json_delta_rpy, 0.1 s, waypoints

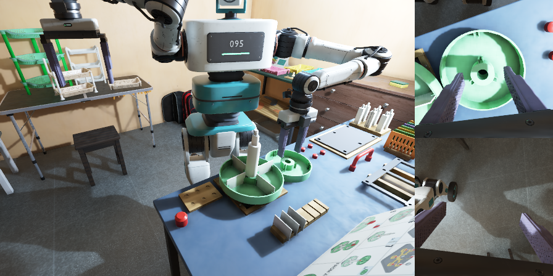R 183 -487 341, 0 0 -100, 0 -100 0, 128. L 313 178 71, 0 0 -100, -17 99 0, 68. Base. Camera 898 -263 517, -84 18 -50, 21 98 0

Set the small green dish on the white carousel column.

{"right": {"position": {"x": 0.2, "y": 0.1, "z": 0.2}}, "left": {"position": {"x": 4.9, "y": -1.1, "z": -30.0}, "rotation": {"roll": 0.1, "pitch": 0.1, "yaw": -0.3}}, "base": {"forward": 0.0, "left": 0.0, "turn_left": 0.1}}
